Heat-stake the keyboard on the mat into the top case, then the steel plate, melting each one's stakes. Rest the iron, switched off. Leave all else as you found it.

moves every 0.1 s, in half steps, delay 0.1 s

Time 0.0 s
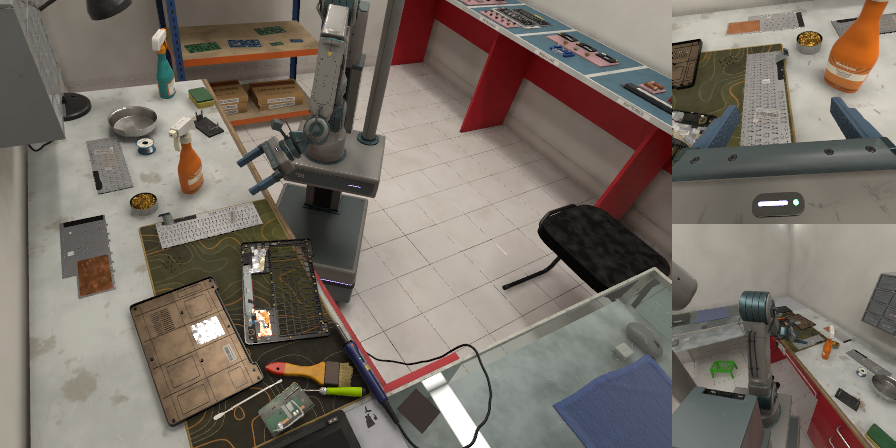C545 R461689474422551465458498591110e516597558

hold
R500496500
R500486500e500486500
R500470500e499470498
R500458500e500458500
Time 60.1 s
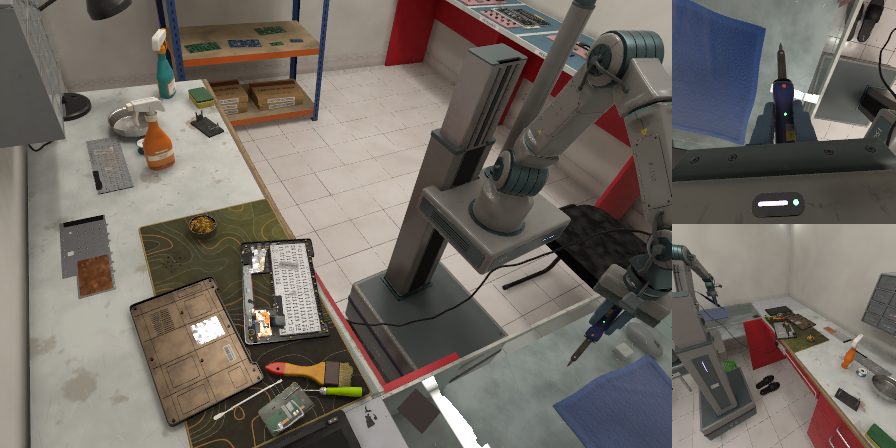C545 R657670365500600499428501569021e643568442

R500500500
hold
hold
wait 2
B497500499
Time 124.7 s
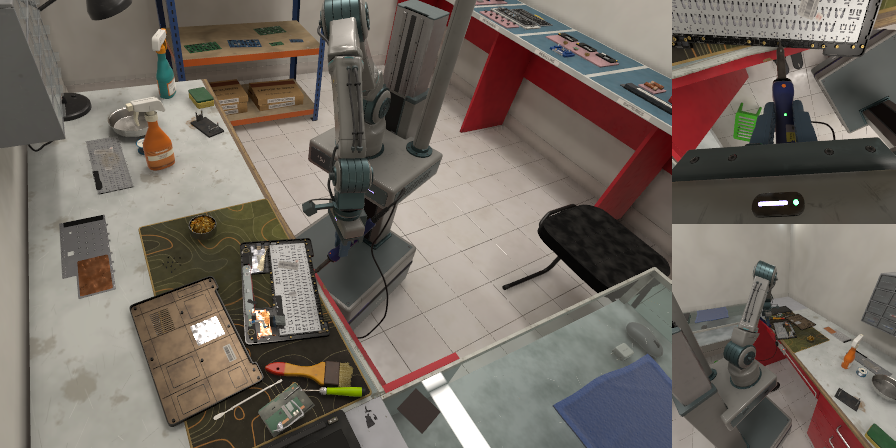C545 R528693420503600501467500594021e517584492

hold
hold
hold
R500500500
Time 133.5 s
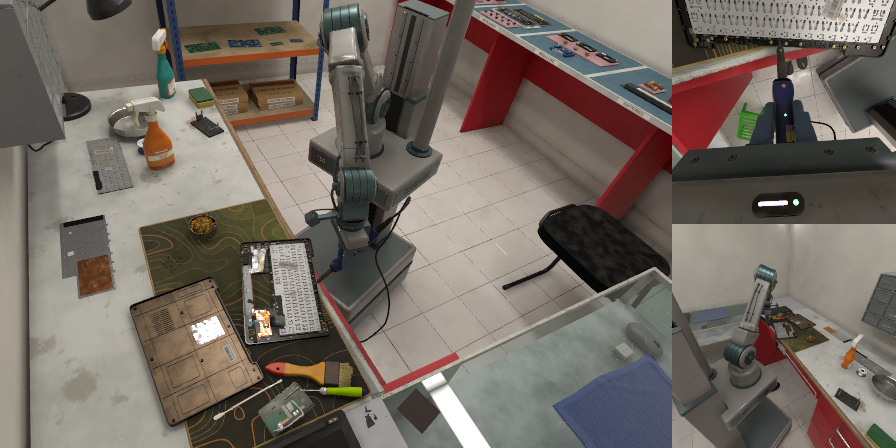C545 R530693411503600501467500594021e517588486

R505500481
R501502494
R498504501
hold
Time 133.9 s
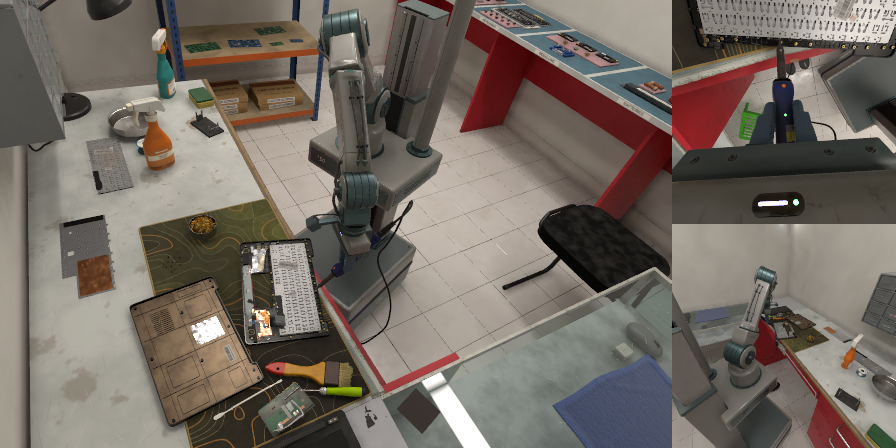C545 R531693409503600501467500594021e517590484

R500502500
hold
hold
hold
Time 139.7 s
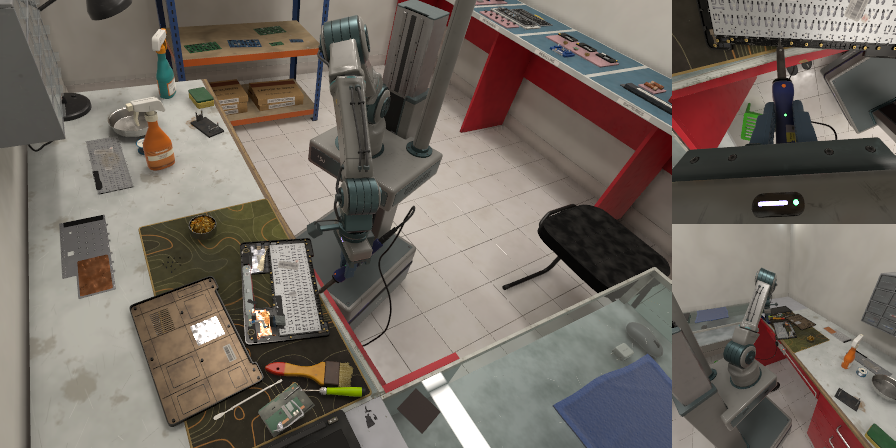C545 R532694405503600501467500594021e518592481

hold
hold
hold
hold
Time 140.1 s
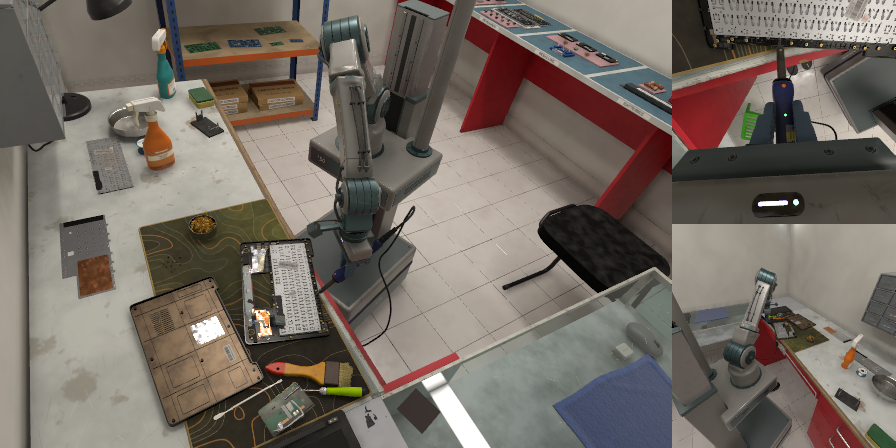C545 R532694405503600501467500594021e518592481

hold
hold
hold
R501500502
hold
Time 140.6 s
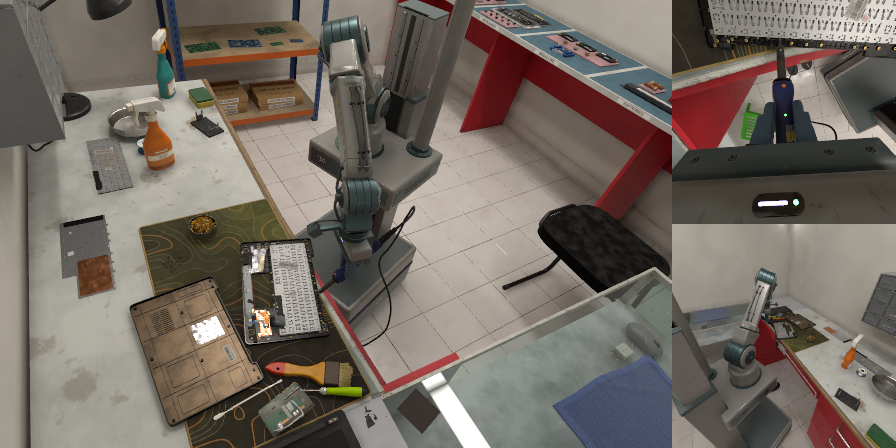C545 R532694405503600501467500594021e518592481

hold
R500500500
hold
hold
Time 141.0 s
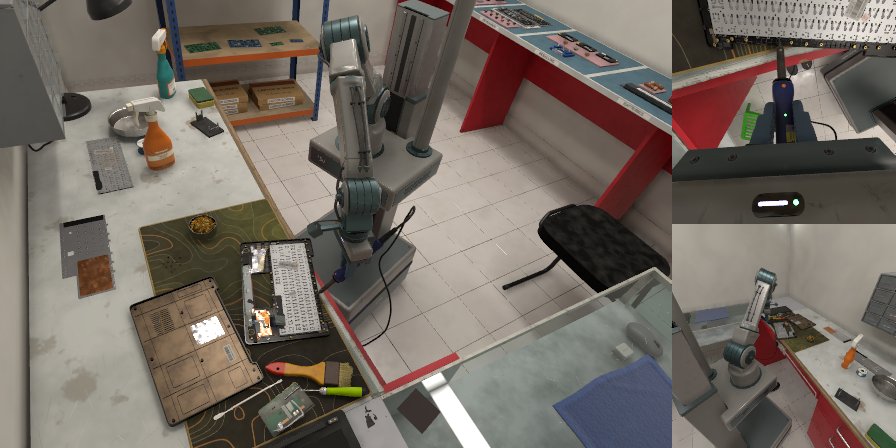C545 R532694405503600501467500594021e518592481

hold
hold
hold
hold
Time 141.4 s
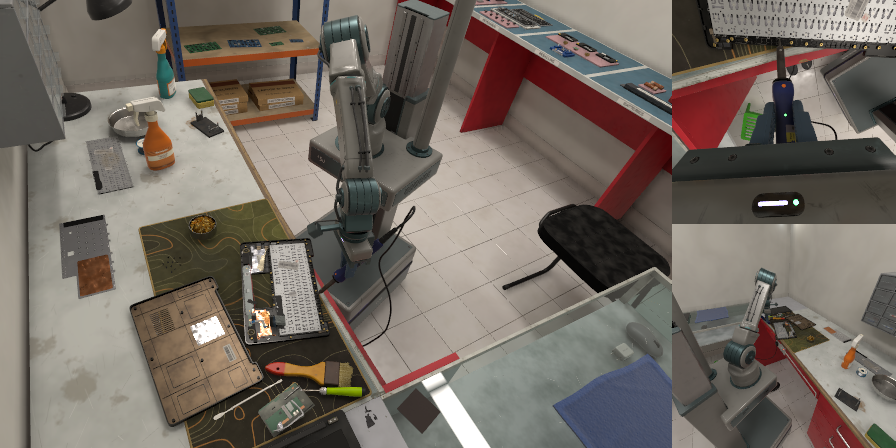C545 R532694405503600501467500594021e518592481

hold
hold
hold
hold
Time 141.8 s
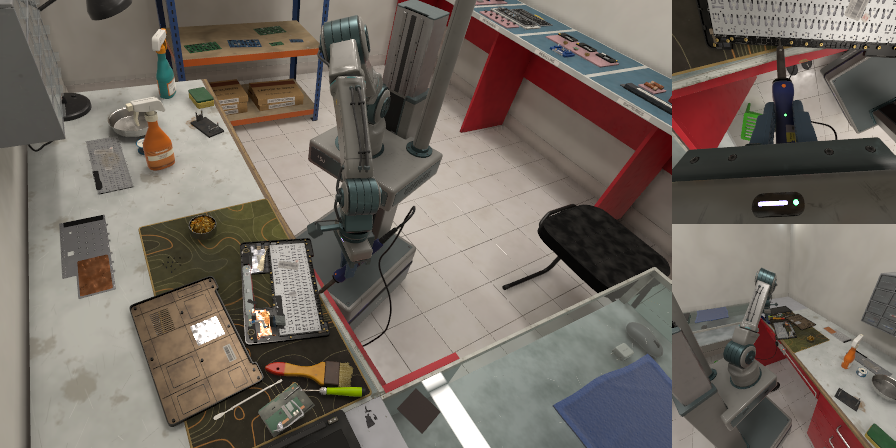C545 R532694405503600501467500594021e518592481

hold
R500496500
R500492497
R501492486
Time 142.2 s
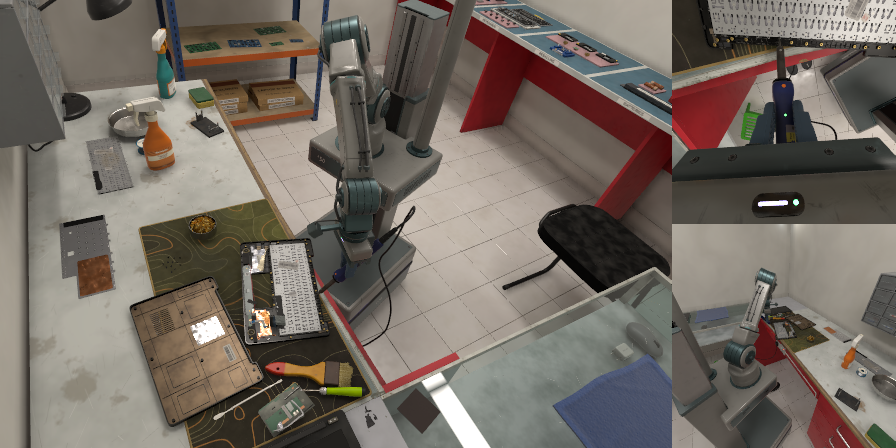C545 R532694405503600501467500594021e518592481

R505496475
R505500481
R502502493
R500502500
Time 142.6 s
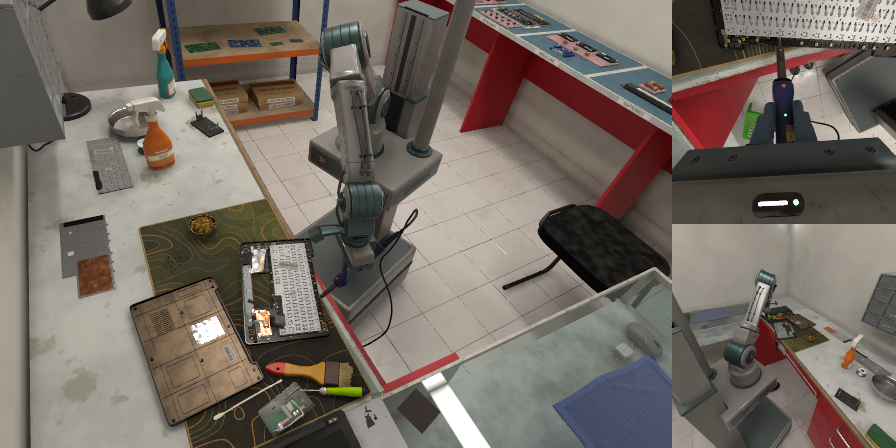C545 R533693401503600501467500594021e518594479

R500504500
hold
hold
hold
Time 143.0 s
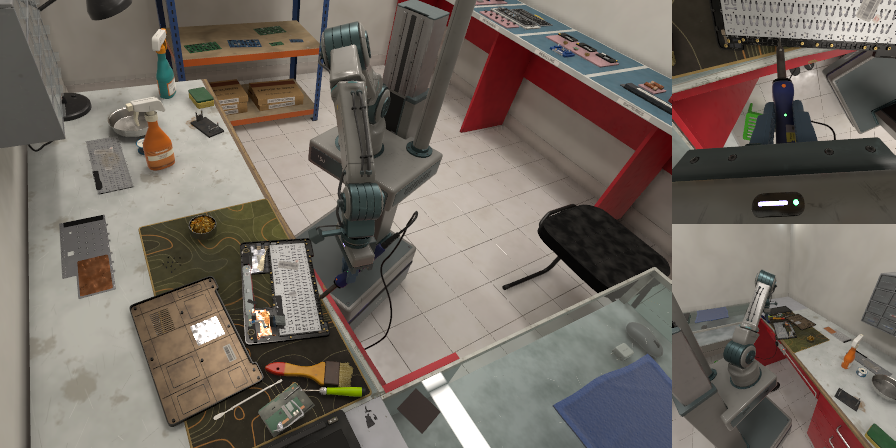C545 R533694401503600501467500594021e519594479

hold
hold
hold
hold
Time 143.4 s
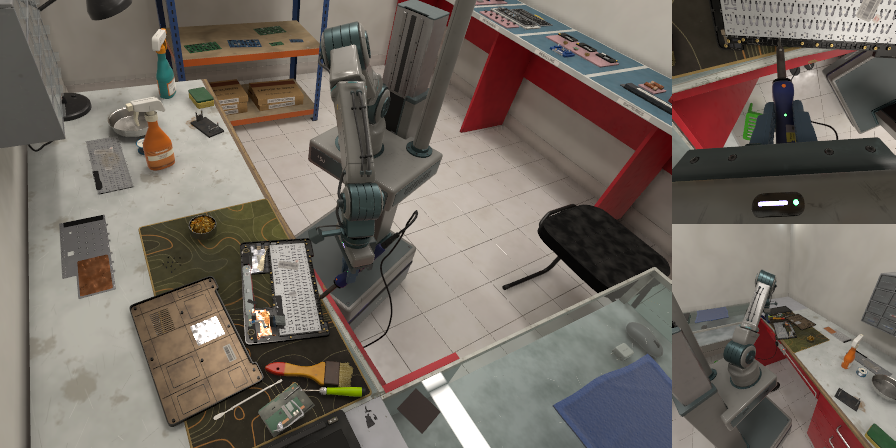C545 R533694401503600501467500594021e518594479

hold
hold
hold
hold
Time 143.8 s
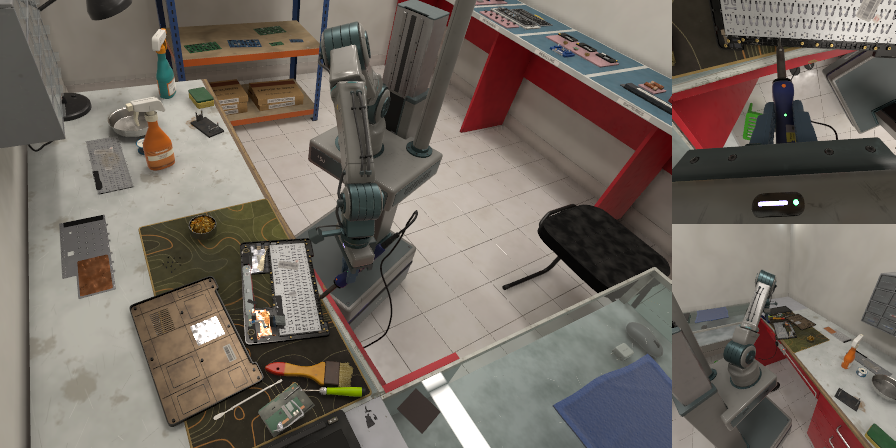C545 R533694401503600501467500594021e518594479

hold
hold
hold
hold
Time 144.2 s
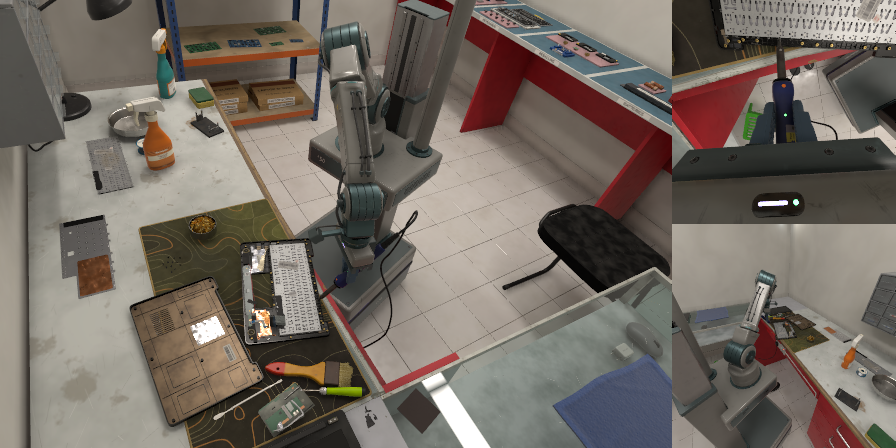C545 R533694401503600501467500594021e518594479

hold
hold
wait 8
R501500502
hold
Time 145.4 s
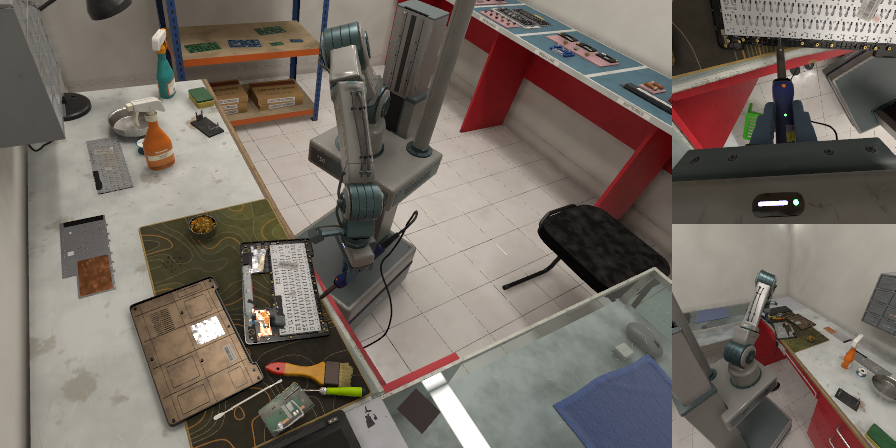C545 R533694401503600501467500594021e518594479

hold
R498500501
hold
hold
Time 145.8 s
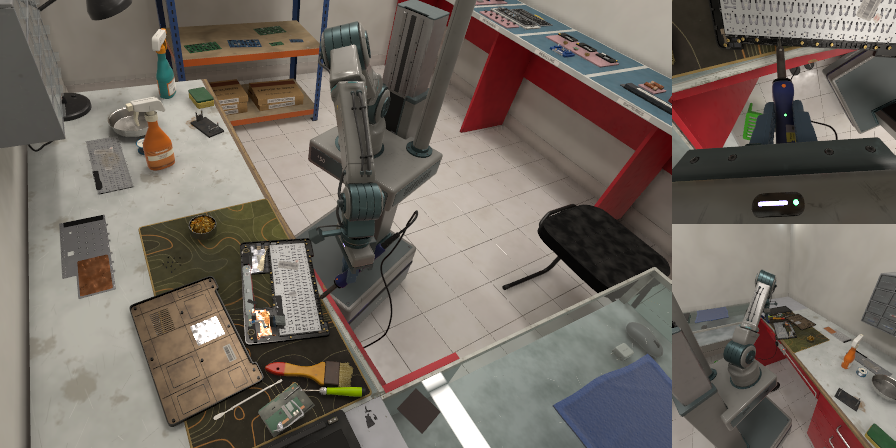C545 R533694401503600501467500594021e518594479

hold
hold
hold
hold
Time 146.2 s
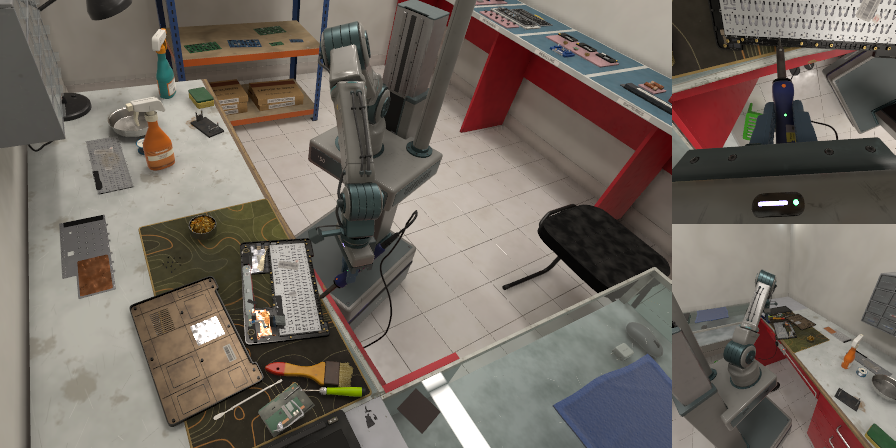C545 R533694402503600501467500594021e518594479

hold
hold
hold
hold
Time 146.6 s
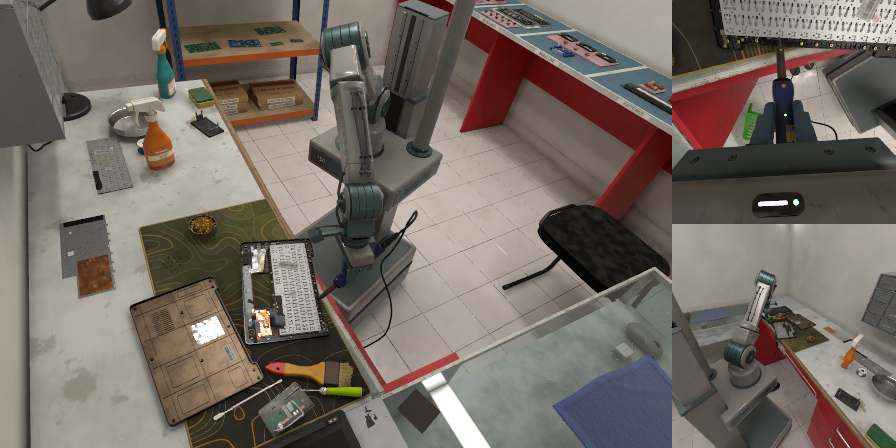C545 R533694402503600501467500594021e518594479

hold
R500500500
hold
hold
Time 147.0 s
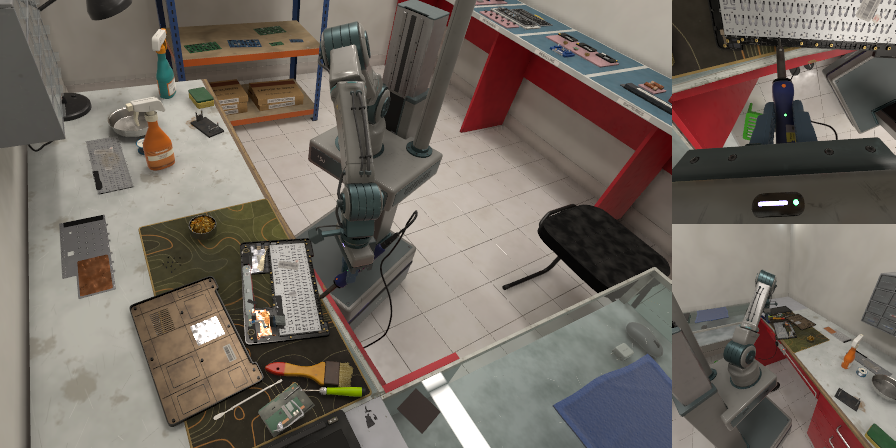C545 R533694402503600501467500594021e518594479

hold
hold
hold
hold
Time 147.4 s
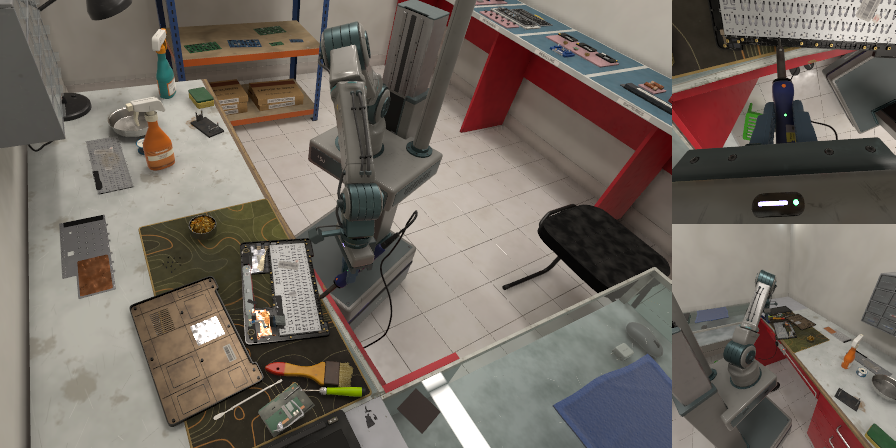C545 R533694402503600501467500594021e518594479

hold
hold
hold
R500492500
